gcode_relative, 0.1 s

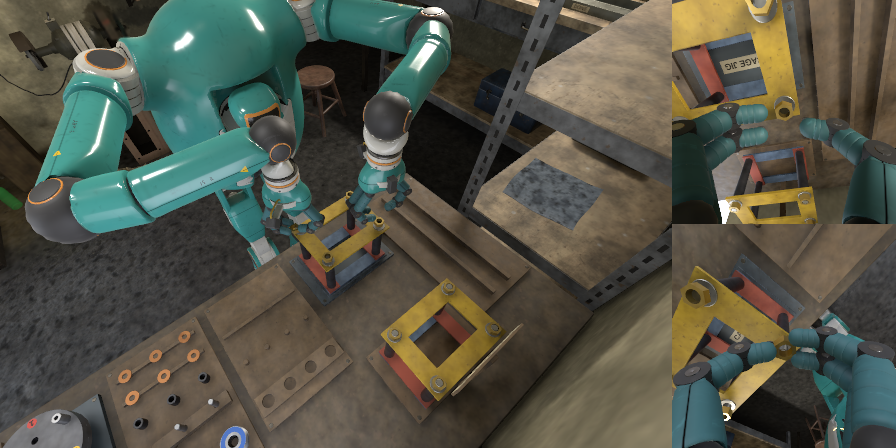R 412 -92 155, 0 0 -100, -75 -66 0, 11, tips 0 -15 129, 12 12 131, -12 14 131. L 498 65 167, 1 0 -100, 26 97 0, 27, tips 0 23 129, 12 -22 130, -12 -22 130. Base. Camera 794 -251 705, -49 34 -80, 62 79 -5

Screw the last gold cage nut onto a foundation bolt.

T1 G91 G1 X-7.7 Y7.0 Z-1.2 A-0.1 B-0.3 C2.7 S0.0
